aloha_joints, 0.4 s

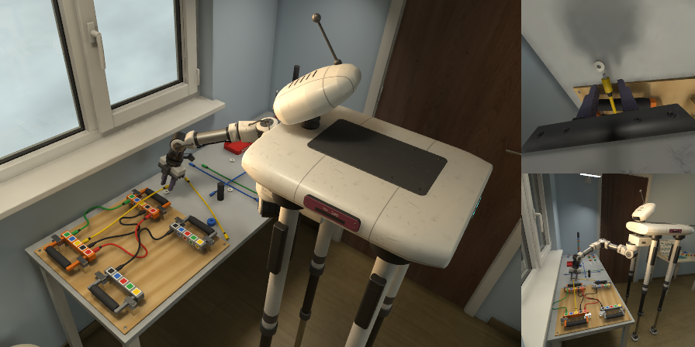R joints 56 97 -105 94 -82 59 126, 812 -60 67, 20 19 -96, -98 2 -20, 34. Torso joints 581. Base. Camera -237 837 1155, 44 -67 -60, -80 -59 7
[0.982, 1.692, -1.837, 1.647, -1.428, 1.026, 2.195, 0.31, 0.581, 0.000, 0.000, 0.000]

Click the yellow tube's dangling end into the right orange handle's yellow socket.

[0.966, 1.674, -1.856, 1.631, -1.452, 1.007, 2.200, 0.31, 0.581, 0.000, 0.000, 0.000]
